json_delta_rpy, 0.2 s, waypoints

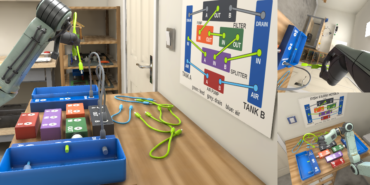R 550 218 279, 62 68 -39, -71 70 11, 0, tips 23 48 129, 25 64 133, 8 54 76, -14 52 67. Base. Camera 532 -835 371, 22 94 -25, 97 -23 0

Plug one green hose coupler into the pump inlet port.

{"arm": {"position": {"x": 0.0, "y": -0.4, "z": -28.9}, "rotation": {"roll": 1.1, "pitch": 0.2, "yaw": 3.5}, "thumb": {"thumb_x": 4.0, "thumb_y": 23.2, "thumb_z": -16.3}, "index": {"index_x": 5.9, "index_y": -25.2, "index_z": -20.5}, "middle": {"middle_x": 0.0, "middle_y": 0.5, "middle_z": 0.4}, "ring": {"ring_x": 0.0, "ring_y": 0.1, "ring_z": 0.0}}, "base": {"forward": -0.1, "left": 0.0, "turn_left": 0.0}}
